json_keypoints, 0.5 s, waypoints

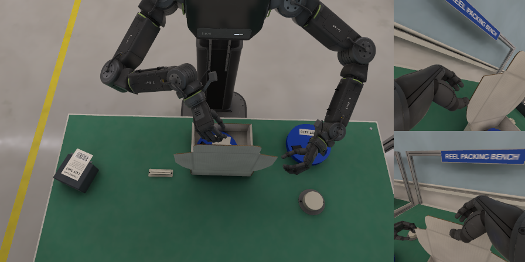R 522 -2 378, 14 65 -74, 98 -1 18, 25, tips 12 20 104, 18 58 106, 3 58 105, -11 58 102, -23 60 92. L 550 232 197, 9 -94 -34, -98 -3 -18, 24, tips 13 -21 104, 18 -58 105, 3 -58 105, -10 -58 102, -23 -60 92. Base. Camera 891 -56 1194, -41 -3 -91, -4 100 -1
{"right": {"points": [505.7, -80.5, 467.2, 500.3, -1.8, 374.1, 544.4, -2.2, 382.0], "thumb": [12.2, 20.5, 104.2], "index": [17.6, 57.7, 105.6], "middle": [3.1, 57.9, 105.0], "ring": [-10.7, 58.2, 102.5], "little": [-23.5, 59.6, 92.0]}, "left": {"points": [539.1, 343.9, 237.8, 529.0, 230.9, 193.0, 572.0, 232.5, 200.8], "thumb": [12.6, -21.3, 104.3], "index": [17.9, -57.7, 105.5], "middle": [3.4, -57.6, 104.9], "ring": [-10.2, -58.4, 102.3], "little": [-22.8, -59.6, 91.7]}, "base": [0.0, 0.0, 0.000]}

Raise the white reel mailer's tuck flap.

{"right": {"points": [553.7, -94.3, 452.5, 530.6, -9.3, 368.0, 575.5, -9.3, 367.6], "thumb": [12.2, 19.9, 104.6], "middle": [3.1, 58.2, 105.0], "ring": [-10.7, 58.3, 102.5], "little": [-23.5, 59.7, 92.0]}, "left": {"points": [539.2, 344.0, 237.6, 529.1, 231.0, 192.9, 572.0, 232.5, 200.6], "thumb": [12.7, -21.0, 104.4], "index": [17.9, -57.2, 104.9], "middle": [3.4, -58.6, 105.2], "ring": [-10.2, -58.6, 102.4], "little": [-22.8, -59.5, 91.7]}}
